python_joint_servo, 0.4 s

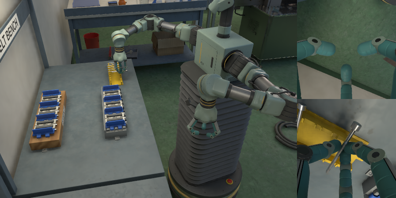R joints 95 63 -100 93 -119 100 99, 490 -419 74, 1 0 -100, 18 98 0, 4, tips 0 -18 146, 5 1 147, -7 1 147. L joints 123 79 -108 119 -121 124 -129, 360 418 193, 0 1 -100, -58 -81 -1, 36, tips 0 26 132, 23 -13 132, -22 -13 132. Torso joints 366. Base. Camera 847 1094 942, -28 -77 -58, -94 35 -1
right.servo_j([1.653, 1.108, -1.750, 1.632, -2.084, 1.750, 1.730])
right.gripper.move(0.004)
right.move_thumb(0.000, -0.018, 0.146)
right.move_index(0.005, 0.001, 0.147)
right.move_middle(-0.007, 0.001, 0.147)
left.servo_j([2.149, 1.378, -1.883, 2.074, -2.115, 2.163, -2.250])
left.gripper.move(0.036)
left.move_thumb(0.000, 0.026, 0.132)
left.move_index(0.023, -0.013, 0.132)
left.move_middle(-0.022, -0.013, 0.132)
torso.move(0.366)
base.move(0.000, 0.000, 0.000)

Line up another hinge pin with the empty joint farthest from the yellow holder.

right.servo_j([1.643, 0.974, -1.671, 1.935, -2.127, 1.829, 2.133])
right.gripper.move(0.000)
right.move_thumb(0.000, -0.015, 0.145)
right.move_index(-0.002, -0.001, 0.143)
right.move_middle(0.002, -0.002, 0.143)
left.servo_j([2.148, 1.377, -1.884, 2.073, -2.115, 2.162, -2.250])
left.move_thumb(0.000, 0.027, 0.132)
left.move_middle(-0.022, -0.013, 0.133)
